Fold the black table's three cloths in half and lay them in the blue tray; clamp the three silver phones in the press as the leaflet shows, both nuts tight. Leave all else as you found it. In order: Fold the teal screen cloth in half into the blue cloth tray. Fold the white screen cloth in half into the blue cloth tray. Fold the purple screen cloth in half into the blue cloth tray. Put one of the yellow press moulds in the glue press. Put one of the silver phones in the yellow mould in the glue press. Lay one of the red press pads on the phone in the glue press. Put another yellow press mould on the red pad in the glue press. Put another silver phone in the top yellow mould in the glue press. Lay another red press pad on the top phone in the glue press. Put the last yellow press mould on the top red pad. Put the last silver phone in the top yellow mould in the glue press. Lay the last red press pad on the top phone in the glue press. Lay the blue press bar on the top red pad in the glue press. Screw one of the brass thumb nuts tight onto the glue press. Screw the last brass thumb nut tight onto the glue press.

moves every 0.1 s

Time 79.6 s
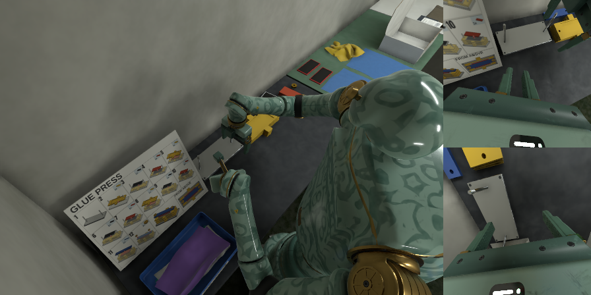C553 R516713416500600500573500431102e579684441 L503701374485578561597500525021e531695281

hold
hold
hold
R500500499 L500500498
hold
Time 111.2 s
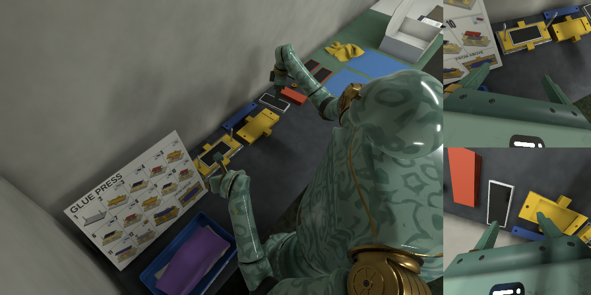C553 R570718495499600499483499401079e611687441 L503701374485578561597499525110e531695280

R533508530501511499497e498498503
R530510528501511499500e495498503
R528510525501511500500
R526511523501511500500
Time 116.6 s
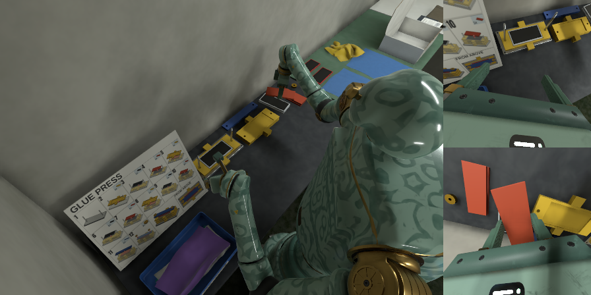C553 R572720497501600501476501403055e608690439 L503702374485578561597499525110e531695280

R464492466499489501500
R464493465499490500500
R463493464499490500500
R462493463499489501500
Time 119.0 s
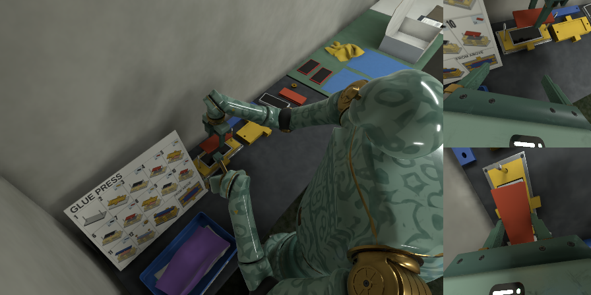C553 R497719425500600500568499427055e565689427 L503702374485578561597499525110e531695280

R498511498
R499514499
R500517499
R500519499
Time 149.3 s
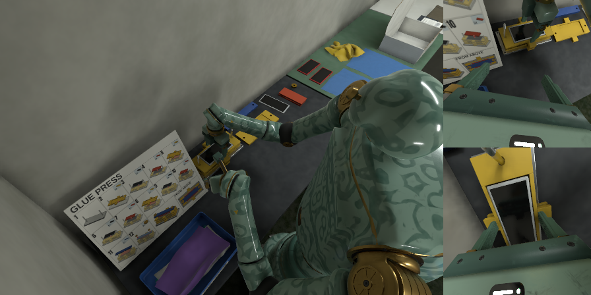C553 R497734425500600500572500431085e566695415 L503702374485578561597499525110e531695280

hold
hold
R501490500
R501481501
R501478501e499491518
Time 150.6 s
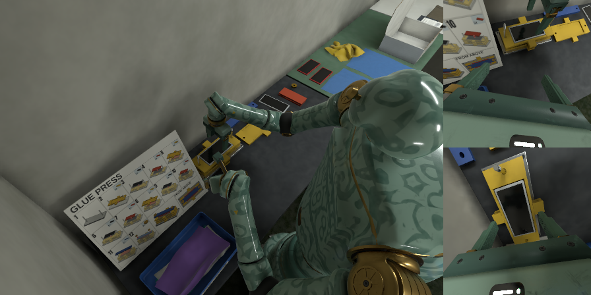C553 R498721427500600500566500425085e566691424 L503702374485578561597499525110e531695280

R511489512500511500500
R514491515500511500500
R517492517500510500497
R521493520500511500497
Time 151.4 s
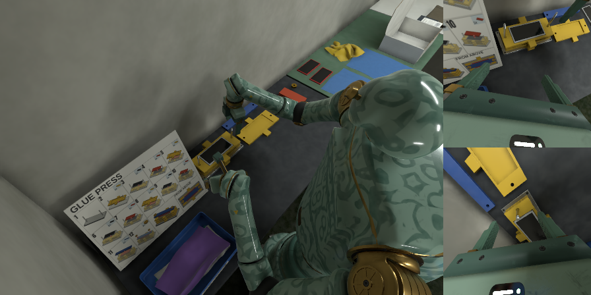C553 R517715445499600500537500407082e581689436 L503702374485578561597499525110e531695280

R531497530500511500500
R533498532500510499500
R534499533500510499500
R534500533500511500500
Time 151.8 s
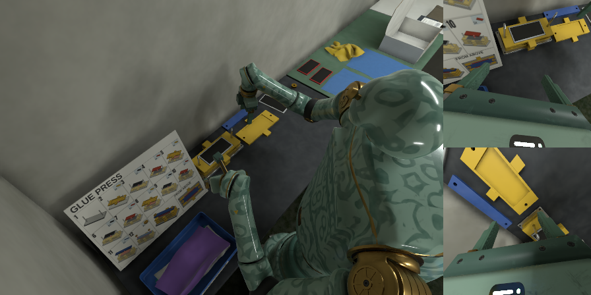C553 R531714459499600500522500402082e593689440 L503702374485578561597499525110e531695280

R536501534500511500497
R537502535500510499500e525497504
R537503536500510499500
R536503536501511499500
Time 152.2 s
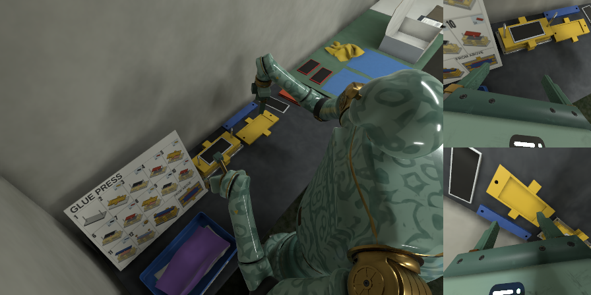C553 R548715475499600499506499400079e604689441 L503702374485578561597499525110e531695280

R537504535501511499500
R537505534500511499500
R536506533500511499500
R535506533501510499500e507499501
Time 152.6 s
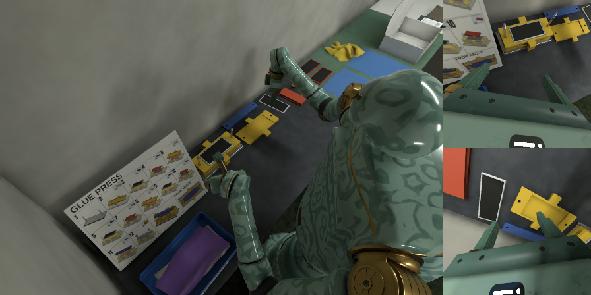C553 R564718490499600499489499401079e609688440 L503702374485578561597499525110e531695280

R535507532501510499500e505498502
R534508531500511500500e500498502
R532509529500511500497e496498502
R530510527501511499500e494498503
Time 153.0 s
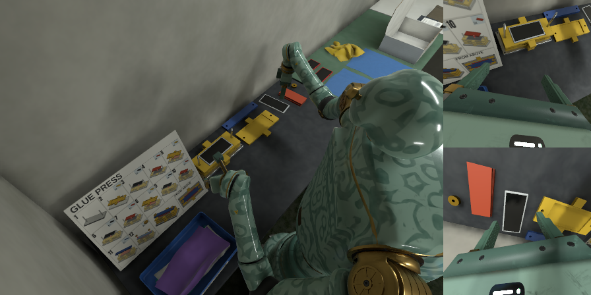C553 R579721503499600499473499404076e610687441 L503701374485578561597499525110e531695280

R528510526501511499500e493497505
R526511524501510499500e489497505
R523511522501510499500e483497505
R520512519501511499500
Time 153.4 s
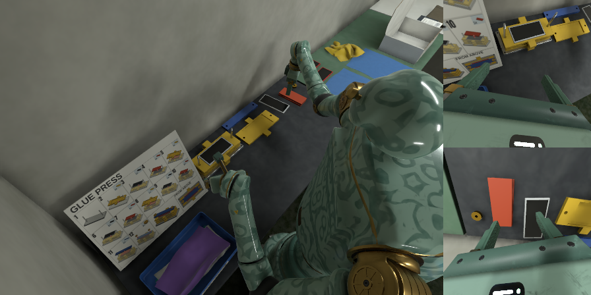C553 R590726514499600500457500410076e605686444 L503702374485578561597499525110e531695280

R518514516501511499500
R515515513500510500500
R511515510500510500500
R507516506501511499500
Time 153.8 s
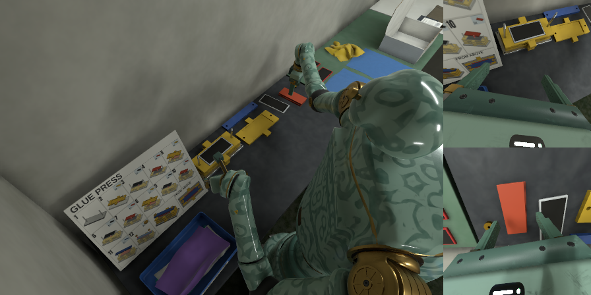C553 R597732519499600500443499418076e601683447 L503701374485578561597500525110e530695280

R504517504501510499500
R501511501500506500500
R500503500
hold
hold
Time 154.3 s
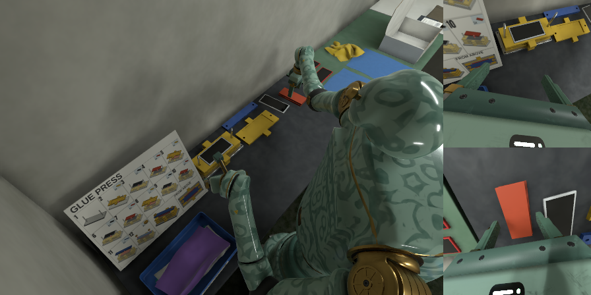C553 R597736520499600500437499423076e598682447 L503702374485578561597499525110e530695280

hold
hold
R500504500
R500508500
R500511500500501500500
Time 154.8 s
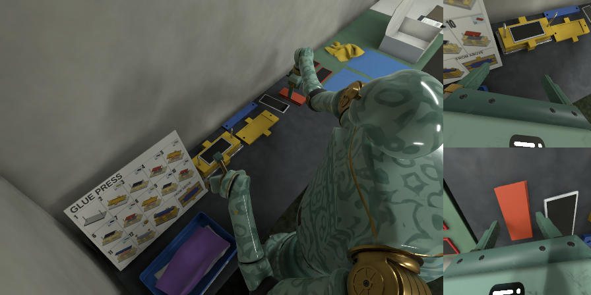C553 R597738520500600500437500422076e598682447 L503702374485578561597499525110e530695280

R501512501
R501511501
R500509500501501500500
hold
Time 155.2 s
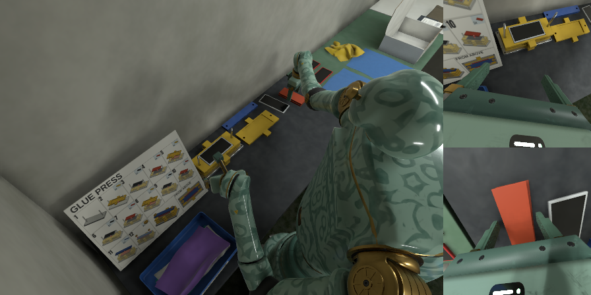C553 R597743520499600500436500423076e597681448 L503702374485578561597499525110e530695280

R500501500
hold
R500500500500500500465
hold
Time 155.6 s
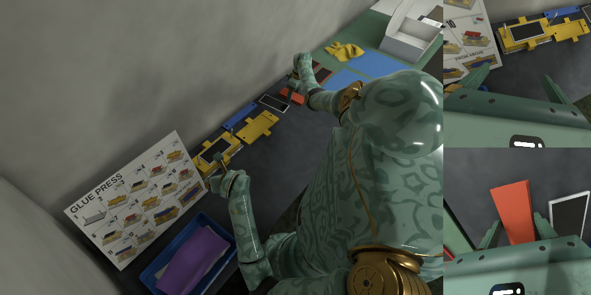C553 R597744520499600500436500423057e596681448 L503702374485578561597499525110e530695280

hold
hold
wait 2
R501490499
R501482499
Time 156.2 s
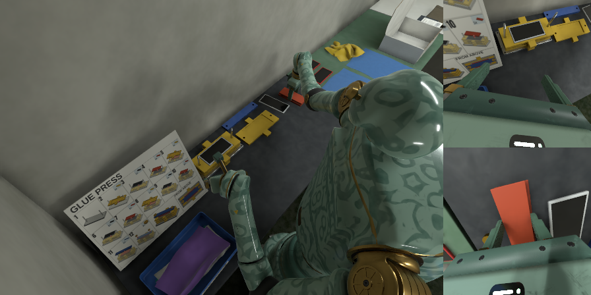C553 R597742520500600501436500423055e597682447 L503702374485578561597499525110e530695280

R500480500
R500481500e507498502
R500488500
hold
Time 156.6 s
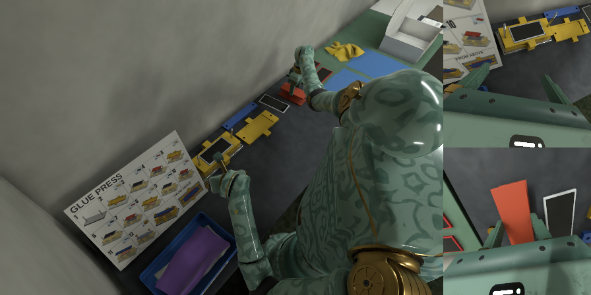C553 R597735520500600501436500423055e599682447 L503701374485578561597499525110e531695280

hold
hold
R498492497500495500500
R496485495500491500500
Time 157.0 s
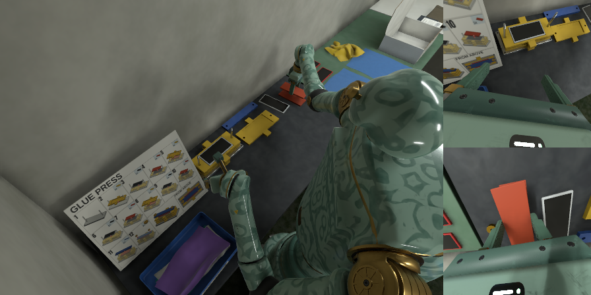C553 R597733519500600501440500420055e599682447 L503702374485578561597499525110e531695280

R492484491500489500500
R488485488499489500500
R483487484499489500500
R479488480499490500500
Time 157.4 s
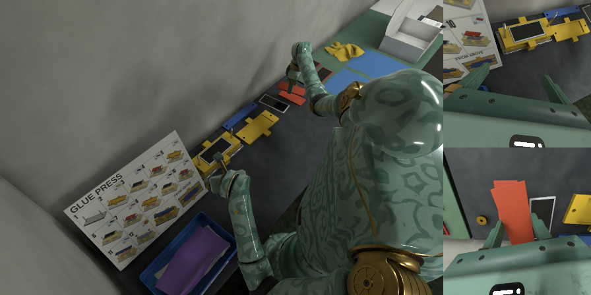C553 R590726513500600500454500411055e602685444 L503702374485578561597499525110e531695280

R476488477500490500500e512509491
R474488475500489500500
R471489472499489501500
R469490470499489501500
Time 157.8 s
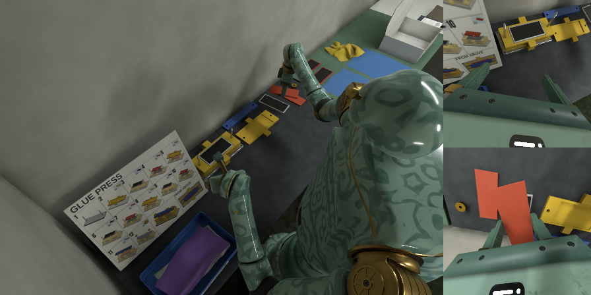C553 R578721502500600501469501405055e606689440 L503702374485578561597500525110e531695280

R467491468499489500500
R465491466499489500500
R464491466499489501500
R464492465499489501500
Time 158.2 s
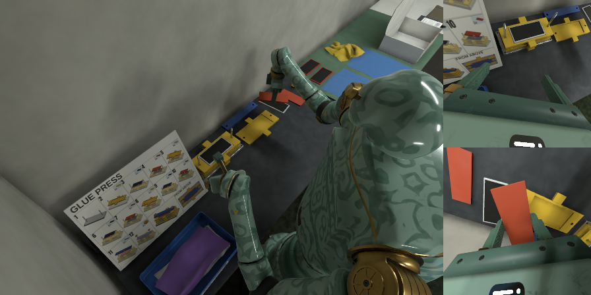C553 R562718488500600501486501401055e607690438 L503702374485578561597500525110e530695280

R463493464499490500500
R463494464499490500500
R462494464499489501500
R462494464499489501500
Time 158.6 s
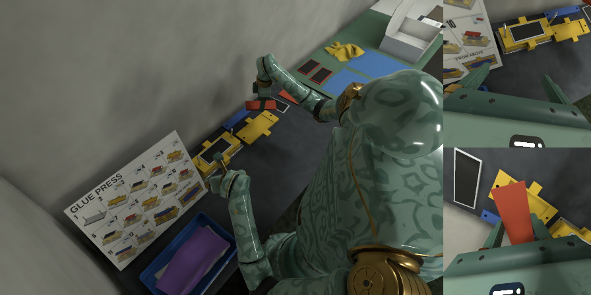C553 R545715472500600500502500400055e604689440 L503702374485578561597500525110e531695280

R463495464500489501500
R464495465500489501500
R464496466500490501500
R465497467499490501500
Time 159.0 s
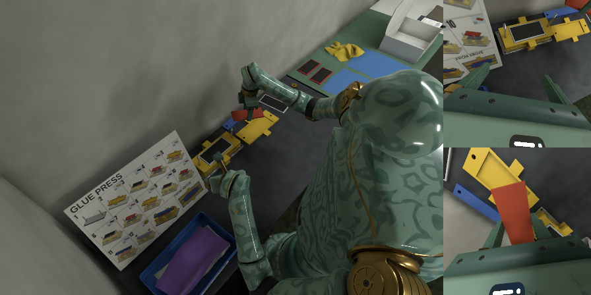C553 R529714457500600500518500402055e595688441 L503702374485578561597500525110e531695280

R466497468499489501500
R468498469500489500500
R470499470500490500500
R472499473500490501500
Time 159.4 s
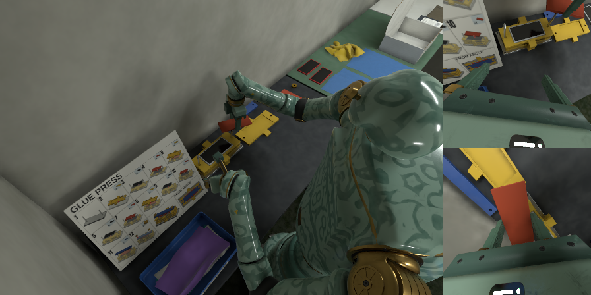C553 R515714443501600500534500406055e583687439 L503702374485578561597500525110e531695280

R473500474500489501500
R475501476500489501500
R478502478500489501500
R481503480500490501500e483499490
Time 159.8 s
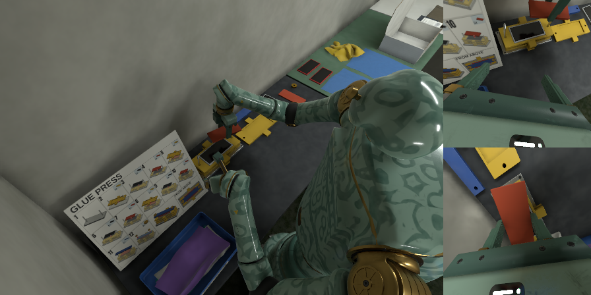C553 R505715433500600500550500413055e572688434 L503702374485578561597500525110e531695280

R484504483500490500500e486499491
R486505485500489500500
R488506488500489501500
R490507490500490501500
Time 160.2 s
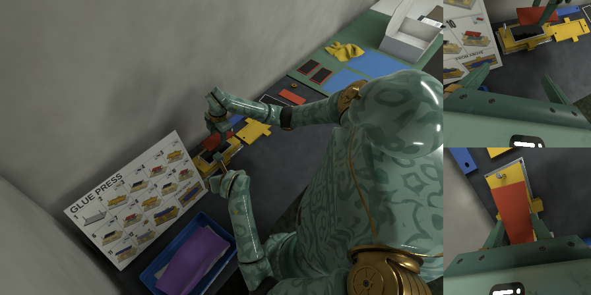C553 R499718427500600500563500423055e567688429 L503702374485578561597499525110e531695280

R493508493500490500500
R496509495500490500500
R498512497500494501500
R500515498
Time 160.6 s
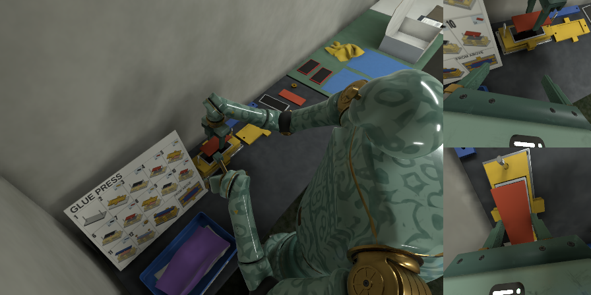C553 R497723425500600499572500430055e565690425 L503702374485578561597499525110e531695280

R500518499
R500521499
R500520499e502507489
R500516499
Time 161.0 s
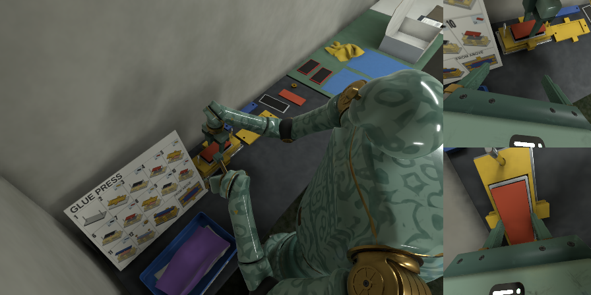C553 R496732425500600500572500430055e566694419 L503702374485578561597499525110e531695280

R500508499
hold
hold
R500500500500499500520
hold
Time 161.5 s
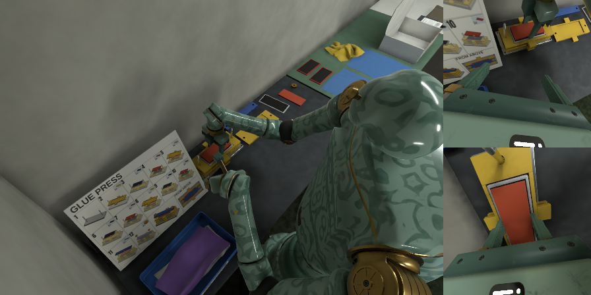C553 R496733425500600500572500431060e567695417 L503702374485578561597499525110e531695280

hold
R501500500
hold
hold
R500498500
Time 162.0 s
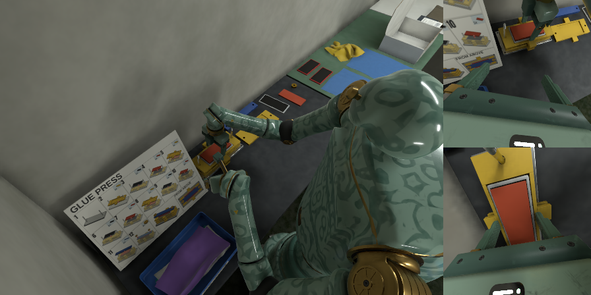C553 R496733425500600500572500431075e567695417 L503702374485578561597499525110e531695280

R501491500
R501483500
R501479501
R501481501
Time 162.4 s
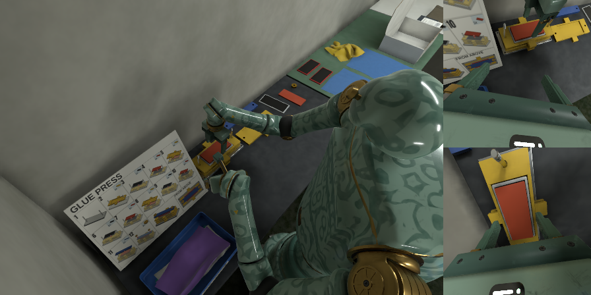C553 R497726425499600500572501431075e566693421 L503702374485578561597499525110e531695280

R501488501
hold
hold
hold
R503490502500500500503
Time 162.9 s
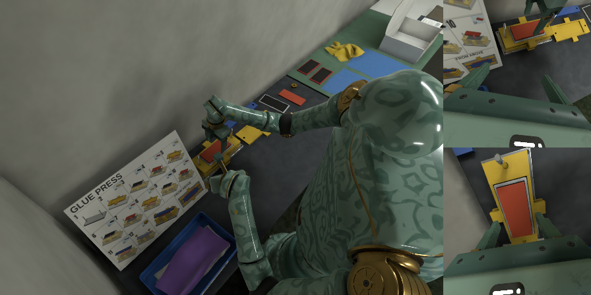C553 R497724425500600500572500431075e566691423 L503702374485578561597499525110e531695280

R507481506500500500505
R511480511
R515484515500500499503
R520488519
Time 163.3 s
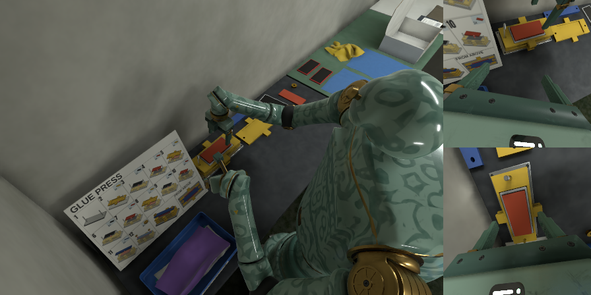C553 R501717430500600500572500431083e569688431 L503702374485578561597499525110e531695280

R524491522
R528494525
R531497527500501500505e531497519
R533500530
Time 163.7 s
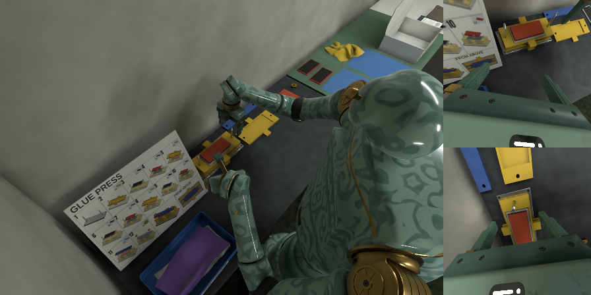C553 R514714441499600500572500430088e581686440 L503702374485578561597499525110e530695280

R535503531500500500503
R537505532
R538508532500500499500
R536511531
